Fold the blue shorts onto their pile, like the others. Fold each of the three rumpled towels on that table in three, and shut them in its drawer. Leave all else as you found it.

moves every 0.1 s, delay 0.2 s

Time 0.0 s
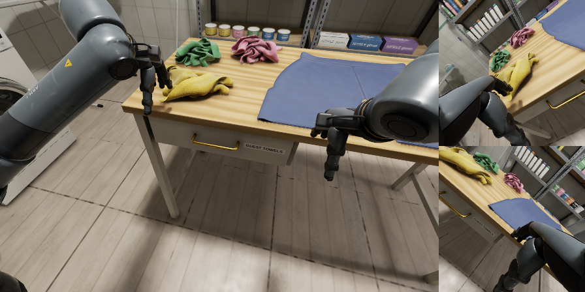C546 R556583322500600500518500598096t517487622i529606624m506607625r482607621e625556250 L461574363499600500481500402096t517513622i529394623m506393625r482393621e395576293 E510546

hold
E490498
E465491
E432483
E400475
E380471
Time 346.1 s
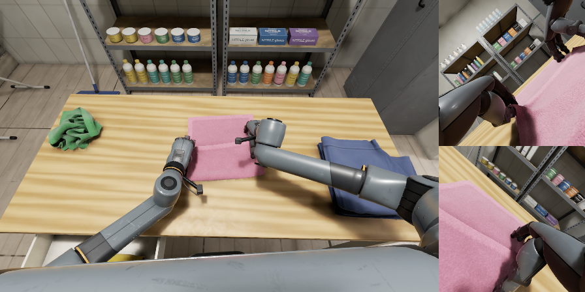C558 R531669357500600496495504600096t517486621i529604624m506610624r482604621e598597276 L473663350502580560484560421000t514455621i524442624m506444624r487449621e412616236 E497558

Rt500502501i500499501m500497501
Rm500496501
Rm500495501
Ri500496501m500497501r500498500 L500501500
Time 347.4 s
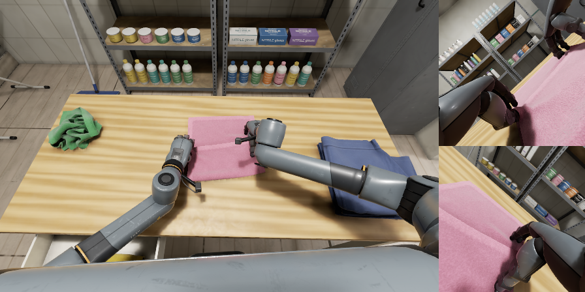C558 R531669357500600496495504600090t517494624i528597625m506604625r483595621e599597276 L472664350502583555484555418012t517468624i525439625m506439625r486440621e411616237 E497558

Rm500498500 L491500501497499500500m500499500
Rt500499500 L492500501497499500500i500498500m500498500r500498500
L493499501498499499500
L493499501498499499500
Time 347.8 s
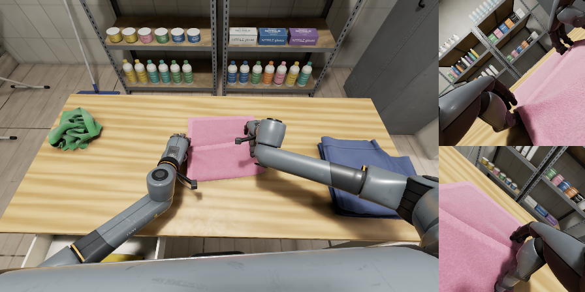C558 R531669357500600496495504600090t517494624i528597625m506604625r483594621e599597276 L468665351501586551485551415017t517470623i525437625m506436625r486436621e410615237 E497558

L493499501498499500500t500501500i500499500m500499500r500499500
L495499501498499500500
L497499500
L498499500
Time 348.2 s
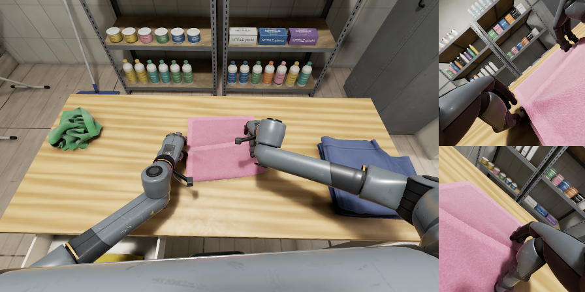C558 R531669357500600496495504600091t517493624i528597625m506604624r483594621e599597276 L465664351501588548487548413019t517471623i525435625m506435625r486435621e408614237 E497558

hold
hold
R501500499 L500498502499499500500
R501497500i500501500r500501500 L499495505498499499500t500502500i500499500m500499500r500499500
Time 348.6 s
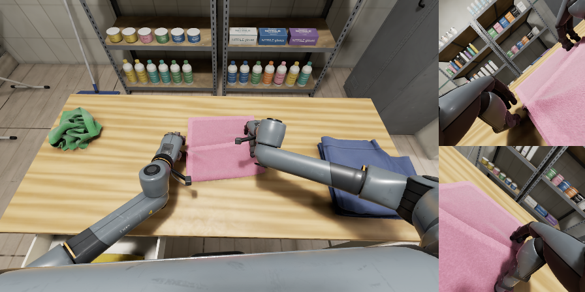C558 R531669357500600496495504600091t517493624i528597625m506604624r483594621e599597276 L464664351501588547487547413020t517471623i525435625m506435625r486434621e407613237 E497558

R501494501i500502500m500498500r500503500 L499490507496498499500
R500490502500500499500t500503500i500501500m500497500r500504500 L499488509495498499500t500503500i500497500m500497500r500497500
R500488503501500499500t500503501i500499500m500499500r500500499 L499487511494497499500
R499489505t500510502i500494501m500497501r500498500 L499488513494497499500t500502500i500497500m500497500r500497500
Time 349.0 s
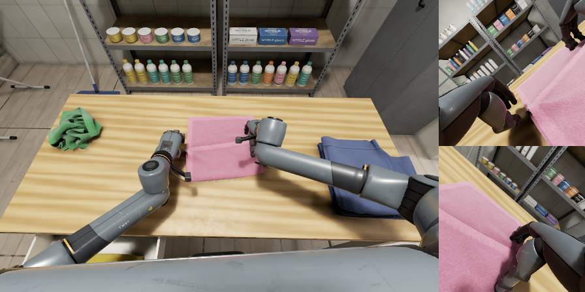C558 R531667357500600496495504600091t517493624i528598625m506602624r483595621e599596276 L464662352501590544489544411022t517473623i525434625m506434625r486434621e406612240 E497558

R500491507501500500500t500503499i500497499m500495500r500498500 L500491514493497500500t500502500
R500493508t500502499i500497499r500497500 L500495515493497500500t500502500i500498500m500498500r500498500
R500496510i500498499m500496499r500497500 L502498516493498499500t500502500
R500497512t500502499i500495500m500495500r500495500 L503499516494498500500t500502500i500498500m500498500r500498500
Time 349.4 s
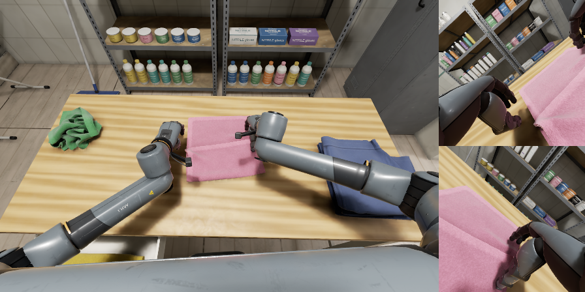C558 R531663359501600497495503600080t517500625i528594625m506599625r483595621e599595277 L463657357501594535494535407027t517475623i526431625m506431625r485431621e405610248 E497558

R500498514501500500500t500505500m500495500 L505499517494498500500
R499498516t500505500i499494500m500494500r500495500 L507500517493498500500t500502500i500498500m500498500r500498500
R499498518t500506500m500495500r500496500 L508500517493498500500
R500498519t500505500i499495500m500495500r500495500 L509500518494498500500t500502500i500498500m500498500r500498500
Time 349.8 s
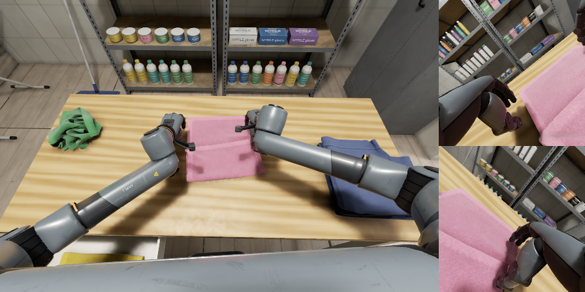C558 R531661363500600497495503600076t517500623i528591625m506594624r483591621e598595280 L465657363500596527497527404031t517477623i526429625m506429625r485429621e407609257 E497558

R500498519t500505500m500495500r500495500 L509500518494497499500r500499500
R500498519501501500500t500505500i499495500m500495500r500495500e492496512 L509500517493497499500t500502500i500498500m500498500r500498500
R499498519t500505500i500496500m500495500r500495500 L508500516493498500500i500499500r500499500
R499500518t500505500i500495500m500495500r500495500 L508501516494498500500
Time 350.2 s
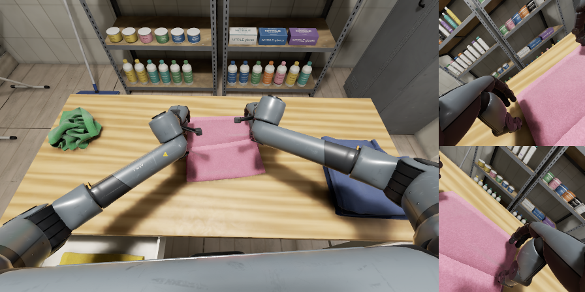C558 R531661372500600498495502600062t517507624i527584625m506587624r484585621e594594284 L469657371500599516500516401035t517479623i526427625m506427625r485427621e413608267 E497558

R499503516t500504500i500496500m500495500r500495500 L507503515495498500500e513492520
R499504515t499504500i500495500m500495500r500495500 L506505513495499500500
R499507512t499504500i500496500m500495500 L505508511496499500500
R500508510t500504500i500496500m500495500r500497500 L505509509497499500500
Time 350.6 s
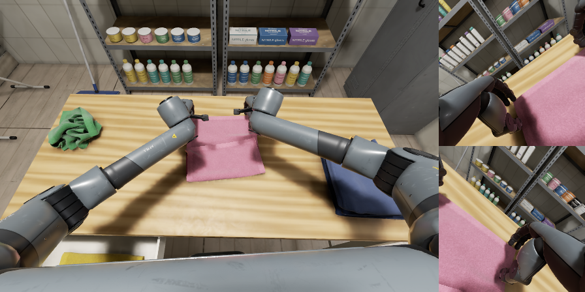C558 R531661380500600499496501600051t517513624i526579625m506581624r485579621e590593289 L473658378500600506503506400037t517480623i526426625m506426625r485426621e420605276 E497558

R500508508t500504500r500498500 L504508507498499500500
R500505506t500501500i500499500m500500501 L503506504
Rt501508499i500495500m500498500
R500500500t500501500i500499500m500499500 L500500500500500500500
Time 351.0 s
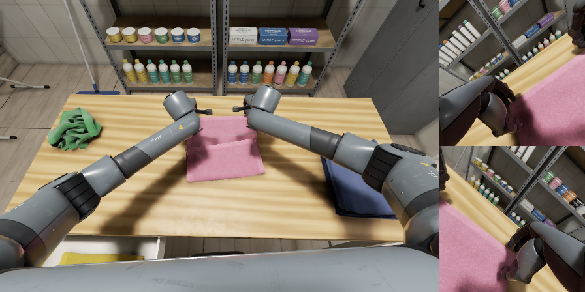C558 R531664385500600499496501600041t517517624i526574625m506575624r485575621e585593291 L475662382500600500505500400037t517480623i526426625m506426625r485426621e425604281 E497558

Rt500506499i500497499m500497499
Rt499498500i500502500m500501500
R500501500m500501500
R500503498 L500503501
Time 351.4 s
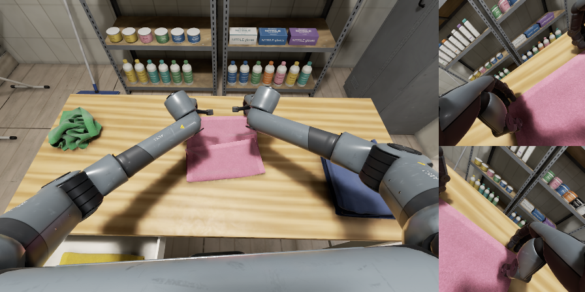C558 R531665385500600499496501600034t517522623i526571624m506573624r485575621e585594292 L475662382500600500505500400037t517480623i526426625m506426625r485426621e426604282 E497558

R500505496 L500506501
R501505496 L500506501
R501505496 L500506501
hold
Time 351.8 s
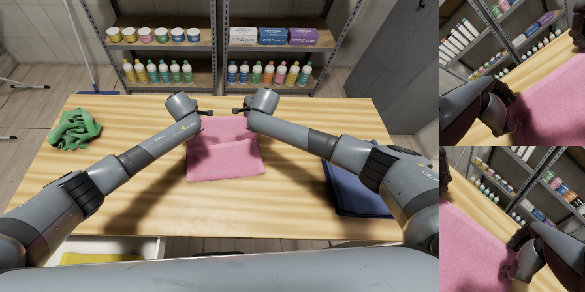C558 R531666384500600499496501600038t516520623i526573625m506574624r485575621e585594291 L475664383500600500505500400037t517480623i526426625m506426625r485426621e427604282 E497558

R500501499
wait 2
R500501500 L500501500
R500503500 L500503500
R499504500 L500504500
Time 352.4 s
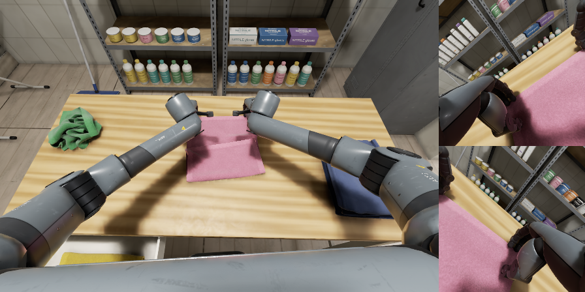C558 R531667384500600499496501600038t516519623i526573625m506574624r485575621e585595290 L475665383500600500505500400037t517480623i526426625m506426625r485426621e427604282 E497558

R499504500 L500504500
R499504500 L501504499
R500500500 L500500500
Ri500501500
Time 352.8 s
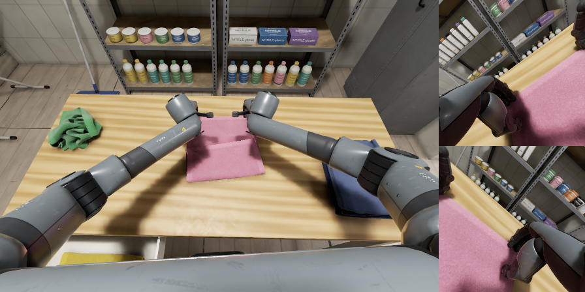C558 R531669384501600499496501600038t516519623i526573625m506574624r485575621e584595290 L475667383500600500505500400037t517480623i526426625m506426625r485426621e428604282 E497558

hold
R500500500
hold
hold
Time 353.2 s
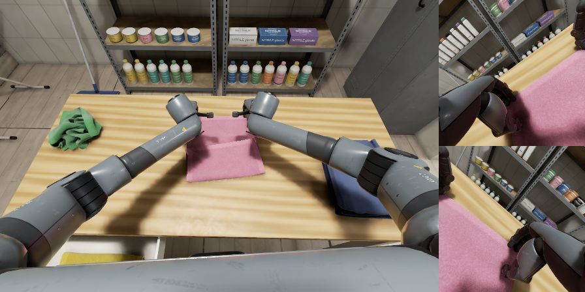C558 R531669384500600499496501600038t516519623i526574624m506574624r485575621e584595290 L475667383500600500505500400037t517480623i526426625m506426625r485426621e428604282 E497558

hold
R500501500 L500501500
R500502500 L500502499
hold
R500502500m500499500 L500503500
R500503500
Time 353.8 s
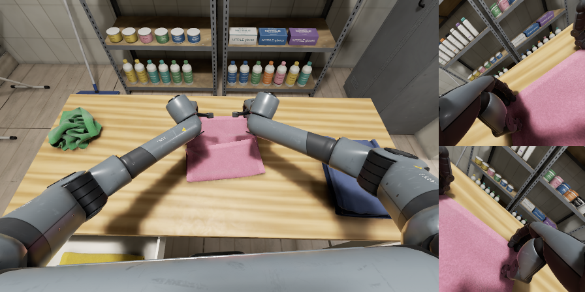C558 R531669384500600499496501600038t516519623i526574624m506574624r485575621e584595290 L475667383500600500505500400037t517480623i526426625m506426625r485426621e428604282 E497558

Rt501500501 L500503500t500501500
R500503500
Rr500499500 Lt500500501r500501500
R500504499t500502500r500495500 L500504499t500497500i500501500m500501500r500505500
Rt501509499i500496500m500498500r501494500 L500504498t501491499i500505500m500502500r501506500
Rt502519496i499490499m500495499 L500504497t502481496i499510498m500506499
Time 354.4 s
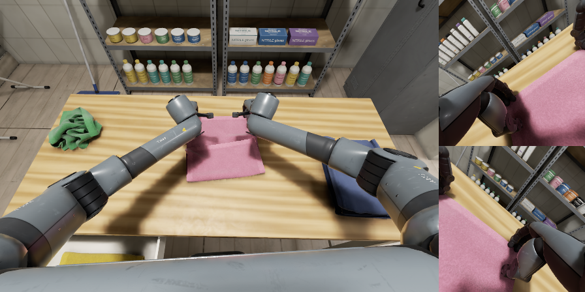C558 R531669384500600499496501600038t517520624i526574624m506574624r485574621e584596291 L475667383500600501505501400037t517480624i526426625m506426624r485426621e428604282 E497558

R500503499t503528492i499484497m500491498r500497500 Lt503474492i499515496m500508498r500503500
Rt503526491i499484496m500490498r500497500 L500504498t502475492i499515496m500509498r500503500
R501503499t501516494m500492499r500495500 L500503497t501484495m500507499r500504500
R501503499t501509497i499492498m500494499r500495500 L500502497t501490497i499509498m500506499r500505500
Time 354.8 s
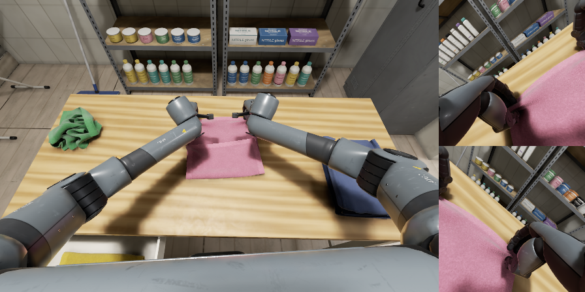C558 R531669384500600499496501600009t518540619i525563623m506568623r486568621e584596290 L475667382500600500505500400009t519461619i525437622m506432623r486432621e428605281 E497558

Rt501508498r500495500 L500503497m500505500r500505500
R501503499t501510496i499490497m500495499r500496500 L500503497t501490496i499512497m500506499r500504500
Rt501509496r500496500 L500504497r500504500
R501504498t501512495i499487496m500494499 L500504497t501487495i499513497m500506499
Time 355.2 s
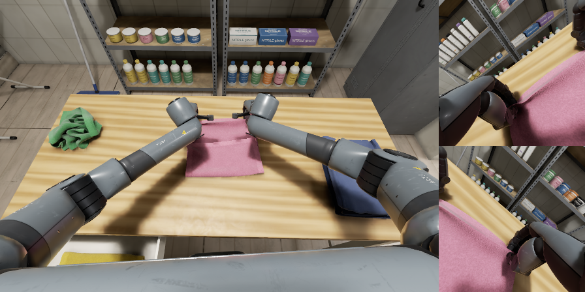C558 R531669384500600499496501600001t519544619i525562623m506562622r486563621e584596290 L475667382500600501505501400002t519456619i525438623m506437623r486438621e428605281 E497558

Rr500498500 L499504497i499513496r500503500
Rt501514494i499486496r500498500 L499504497t501485493i499514495m500507498
R501504498i499486495m500494498r500498500 L500505496t502484493i499515495m500507498r500503500
Rt502515493r500498500 L500505496
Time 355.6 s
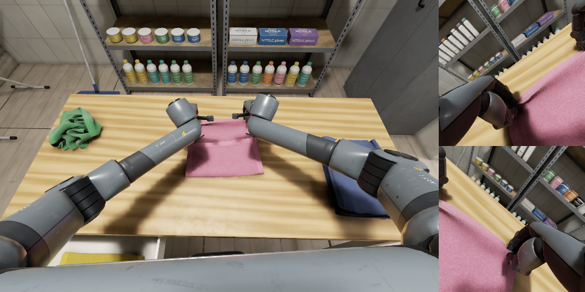C558 R530669383500600500496500600000t518544619i525561623m506560623r486559621e584596290 L475667381501600501505501400001t519456620i525439624m506439624r486441621e427605280 E497558

Ri499485495m500493498 Lm500507498
Rt502516493r500499500 L499505497t502483492i499516494m500508497r500501500
Rr500499500 L499504498i499517494r500501500
R501505498m500493498r500498500
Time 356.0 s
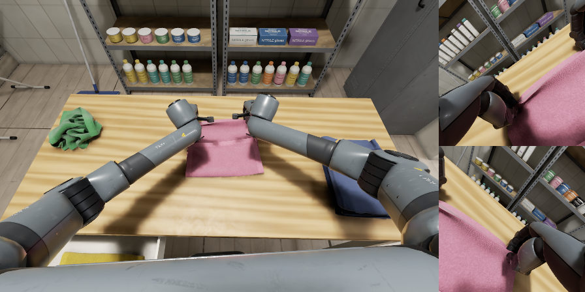C558 R531669383500600500496500600000t518544619i525560624m506560623r487557621e584596290 L475667380501600501505501400000t519456620i525439624m506440624r487444621e427606280 E497558

Rt502517492i499484494
R501504499 L499505499t502482492m500508497r500501500
Rt502518492m500493497
R501505499r500499500
hold
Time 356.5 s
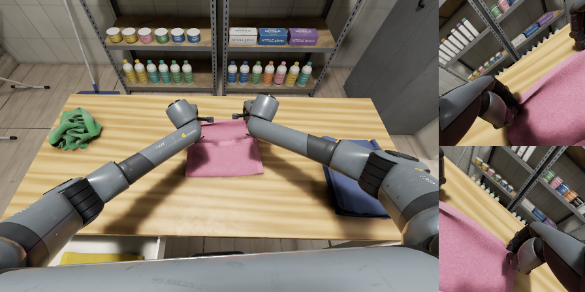C558 R530669383500600500496500600000t518544620i525560624m506559624r487555621e584596290 L475667380501600501505501400000t518457620i525439624m506440624r487445621e426606279 E497558

Ri499483494m500492497
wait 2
R501503498500500500500t502519491r500499500 L499502499i499517494
R501499497502499500500 L499499499501500501500
R501493495504499500500i499483493 L499493498503500501500
R501487492506500500500m500491496 L500486496505500500500t502481491i499518493m500509496r500501500
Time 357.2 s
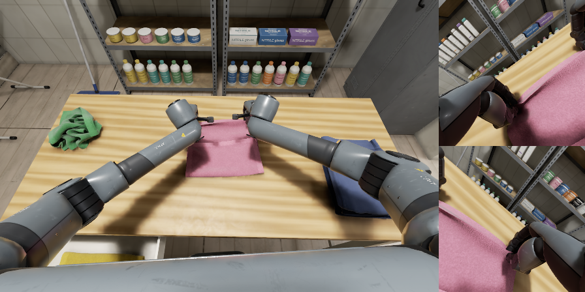C558 R531669382500600501496499600000t518544620i525560625m506559624r487554621e585596289 L475667379500600501505501400000t518456620i525439625m506440624r487445621e426606279 E497558

R501483488508500499500 L500481493507501500500
R500481485510500499500 L501478488509501500500
R501482482510500500500 L500480483510500500500
R501485480510500500500 L500483480510500500500
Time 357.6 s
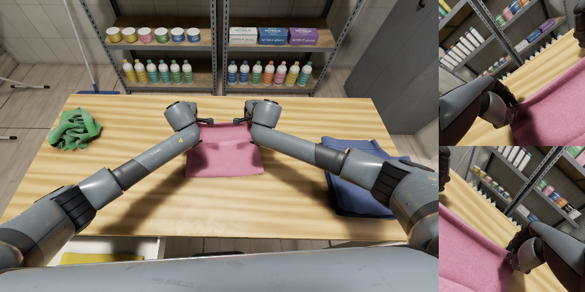C558 R531663378501599511495489599000t518544620i525560625m506558624r487554621e590597284 L475660377500600510504510401000t518457620i525439625m506441624r487446621e423607275 E497558

R500489479510500500500 L501487478510500500500e486506477
R501492477510500500500e513504479 L500489476510500500500e486505476
R501494475510500500500 L500492474509500500500
R501496475510500500500 L500495473509500500500
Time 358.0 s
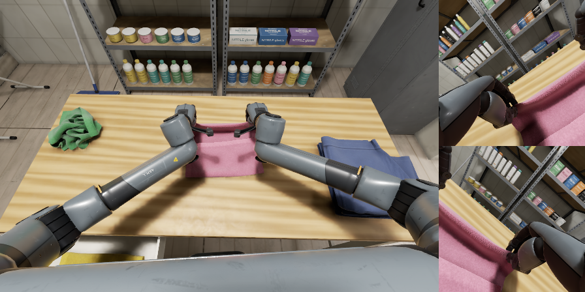C558 R531657370501597526495474596000t518545620i525560625m506559624r487554621e596599275 L475653369500597525504525403000t518456620i525439625m506441624r487446621e416610266 E497558

R500500475509500499500 L501500473509500500500
R500504476509500499500i499482493 L501504473509500500500
R501507478508500500500 L501508474508500499500e494503474
R501509479508500500500e503504482 L501511475508500499500e494502476
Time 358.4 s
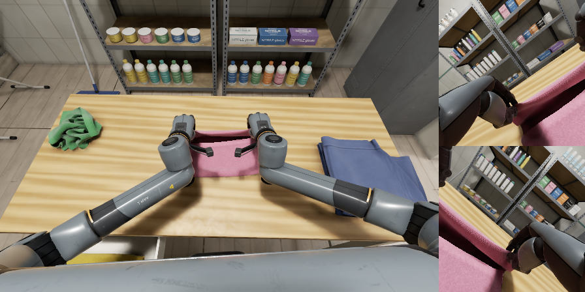C558 R531655360502592540495461592000t518545620i525560625m506559624r487554621e600602265 L475651358500592539505539408000t518456620i525439625m506441624r487446621e412613254 E497558

R500511479507500500500m500491496r500499500e502504485 L501513476507501500500
R500512480505500500500 L501514477505501500500
R500512483504500500500t503519491 L500515480504500500500
R500513486503500500500 L500515484503500500500
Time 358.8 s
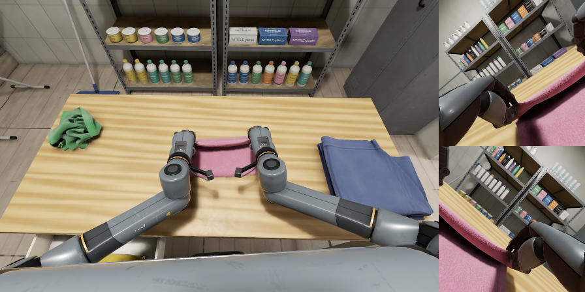C558 R531658352502587549495451587000t518545620i525560625m506559624r487554621e602604257 L476655348501588548505548412000t518456620i525439625m506441624r487446621e410614243 E497558

R500512490502500500500 L500513488502500500500
R501509493502500500500 L500510492
R500505496 L500507496
R500502498 L500503498
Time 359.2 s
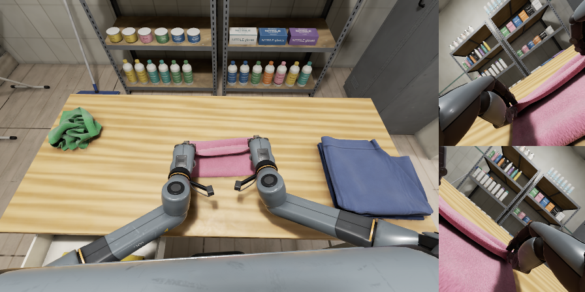C558 R531663346502585553495447585000t518545620i525560625m506559625r487553621e601606252 L476661341501585553505553415000t518456620i525439625m506441624r487446621e410615237 E497558

hold
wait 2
R500500499 L500500499
L500500497501500500500
R500501497499500500500 L500501494
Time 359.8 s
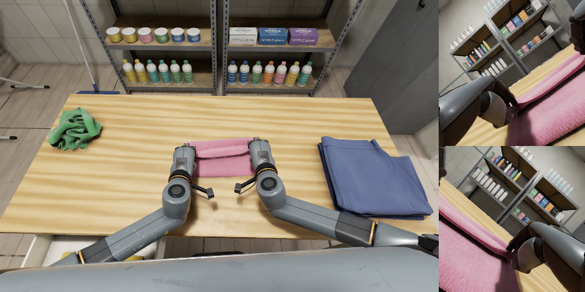C558 R531665344502584554495446584000t518545620i525560625m506559625r487553621e601606251 L476663340501585553505553415000t518456620i525439625m506441624r487446621e410615236 E497558

R500501497t502517492i499483493 L499501493t502483492i499517493
R500500497498500500500t502513495i499485495m500493497 L500500494499500499500t501485494i499516494m500508497
R500499498498500501500t501511496i499487495 L500500496498500499500t501486494m500507497
R500499499497500501500t501506498i499489497m500495498r500501500 L500499498497500500500t500491497i499512496m500506498r500499500
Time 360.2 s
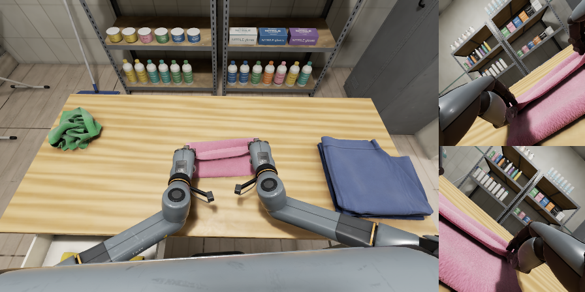C558 R531665343502585553495447585000t518545620i525560625m506559625r487553621e601606251 L476663338501585553505553415000t518456620i525439625m506441624r487446621e409615235 E497558

R500499499496500500500t500496501i500496498m500499499r500505500 L500499499496500500500t499503501i500505498m500501499r500495500
R500499500495500500500t499488503i500501500m500503500r499507499 L500498500496500500500t498511503i500499500m500498500r499492500
R500498500495500500500i500500499m500502500r499507500 L499498500496500500500t498512503
R501498501495500500500t499485502i501507500m500506500r499509500 L499498501495500500500t499515502i501494500m500494500r499493500
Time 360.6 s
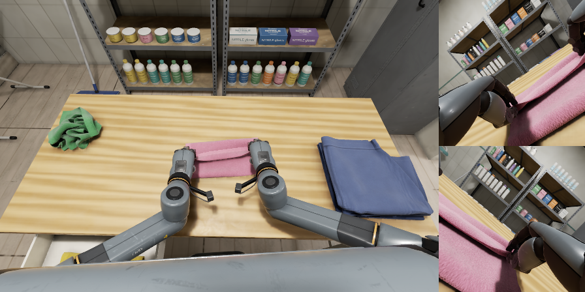C558 R531665342501588548495452587000t517542621i525560625m506559625r487555621e602606250 L476663337502587549505549413002t518458621i525439625m506440625r487444621e409615234 E497558

R501497501495500500500t500494501i500502500m500502500r500504500 L500497501494500500500t500506501i500498500m500498500r500497500
R500497502493500500500t500493500i501507500m500506499r499507500 L500496502493500501500t500506500i501495500m500494500r499494500
R500496502492500500500t500499500i500502500m500502500r500502500 L500496503492500501500t500501500i500498500m500498500r500498500
R500496502491500500500t500495500i501506500m500507500r499506500 L500496503492500500500t500505500i501494500m500494500r499494500
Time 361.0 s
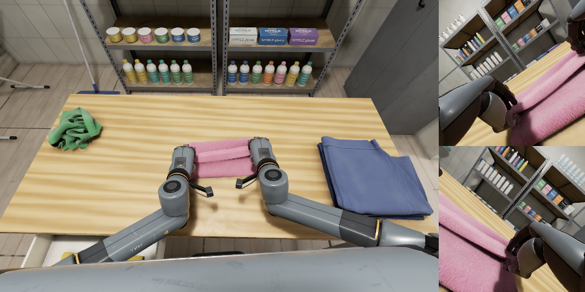C558 R531664343501591541495459591018t517529624i525563625m506563625r486564621e603605251 L475662337501591541505541409019t517471624i525436625m506436625r486436621e409614235 E497558

R500495502491500500500t500498500i500502500m500502500r500502500 L500495503492500500500t500502500i500498500m500499500r500498500
R500495503492500500500t500494500i501506500m500506500r499506500 L500495504491499500500t500506500i501494500m500494500r499494500
R500495503492500500500t500498500i500502500m500501500r500502500 L500495504491500500500t500502500i500499500m500498500r500498500
R500496503491500500500t500493500i501506500m500506500r499506500e502493514 L500496503492500501500t500506500i501494500m500494500r499494500
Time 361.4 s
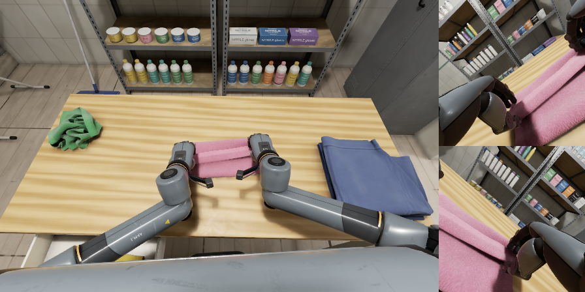C558 R531662343500596529495471596026t516525624i525568625m506568624r485569621e604603255 L476661338501596530505530405027t517475624i525432625m506432625r485431621e409614238 E497558

R499496503491500500500t500498500i500501500m500502500r500501500 L500496504492500501500t500502500i500499500m500499500r500499500
R500497504491500500500t500495500i500505500m500506500r500505500 L500497505491500500500t500505500i501495500m500495500r500495500
R500497504491500500500t500499500i500501500m500502500r500501500 L500496505491500500500t500502500i500499500m500499500r500499500
R500497505491500500500t500496500i500505500m500504500r500504500 L500497505491499500500t500505500i500496500m500496500r500496500
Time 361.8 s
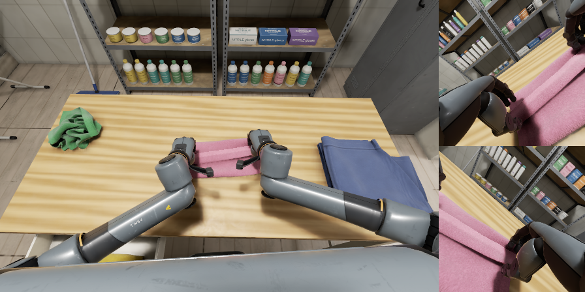C558 R531661344500599516495484599036t516521624i526573625m506573625r485573621e604600260 L476659339500599517504517401035t516479624i526427625m506427625r485427621e410614243 E497558

R500497505492500500500t500498500i500502500m500501500r500502500 L500497506492499500500t500502500i500498500m500499500r500499500
R500497506492500500500t500496500i500504500m500503500r500504500 L500498507492500500500t500504500i500496500m500496500r500496500e502497517
R500498506491500500500i500501500r500502500 L500498507491500500500t500501500i500498500m500498500r500498500
R499498507492500500500t500497500i500503500m500503500r500503500 L500498507492500500500t500503500i500497500m500497500r500497500
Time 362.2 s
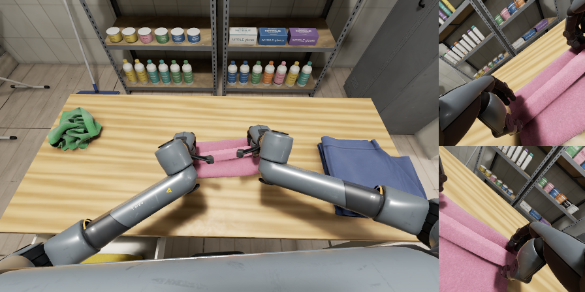C558 R531660346500600503495497600043t516518624i526577625m506577625r485576621e604598265 L476658340501600504505504400043t516483624i526424625m506424625r485424621e411614249 E497558

R499498506494500500500 L501498506494500500500
R500498504495500500500t501498500r500502500 L500499504495500501500i500498500m500498500r500498500
R500498502496500500500m500501500 L500498502497500501500
L500499501498500500500
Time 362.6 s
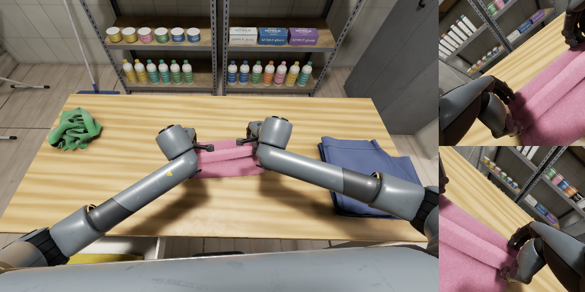C558 R531659348500600492495508600048t516515624i527579625m506579625r485579621e603597270 L476657343500600492505492400048t516485624i526421625m506421625r485421621e413613255 E497558

hold
hold
hold
R499504501 L500503500
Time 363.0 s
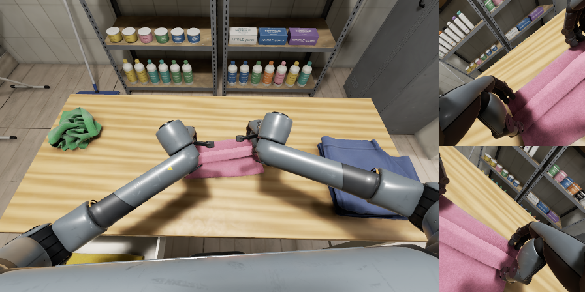C558 R531659348500599489495511599050t517514624i527580625m506580625r484580621e602596272 L476657343500599489505490401049t516486624i527420625m506420625r484420621e414613257 E497558

R499507502499499501500 L500507500
R499510502499498501500 L501510499499499500500
R499511502499498500500 L501511499498498500500
R499510500498498500500 L501510498498498501500
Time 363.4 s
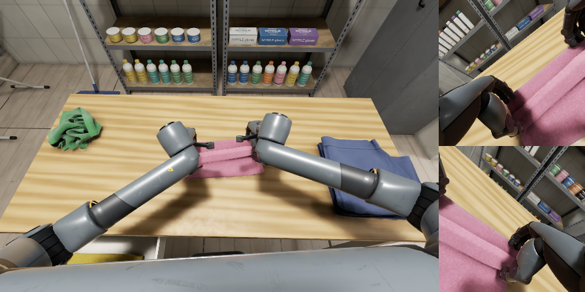C558 R531661349499599488494512599050t517514624i527580625m506580625r484580621e602597272 L476659343500599489505489401049t516486624i527420625m506420625r484420621e414613257 E497558

R499507498 L501507495499498501500
R500504492 L501503490
R501502485e507498493 L501501485
R502501483 L501501482
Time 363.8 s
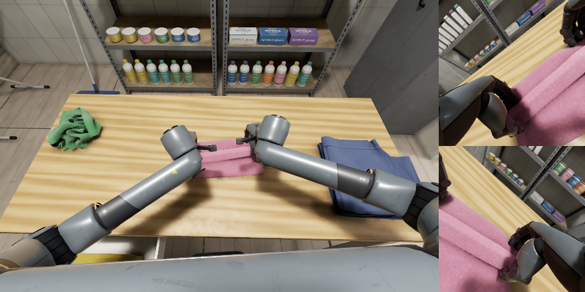C558 R530664349500599486492513599050t517514624i527580625m506580625r484580621e600597272 L476663342499599487508487401049t516486624i527420625m506420625r484420621e416614257 E497558

R502500484 L501500483
R501501484 L501500484
R501501485 L501500484
R501500485 L501500484
